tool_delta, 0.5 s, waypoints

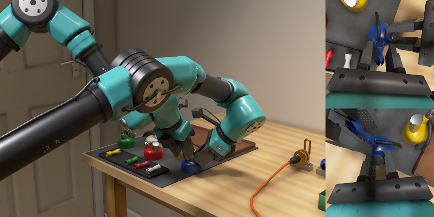R 106 467 1194, -61 73 32, 22 -22 95, 21. L 53 443 1183, 35 86 36, 79 -7 -61, 30. Camera 1366, 0 26 97, 100 1 0

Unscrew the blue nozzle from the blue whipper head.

R500500500500500500479 L501500504500497500470
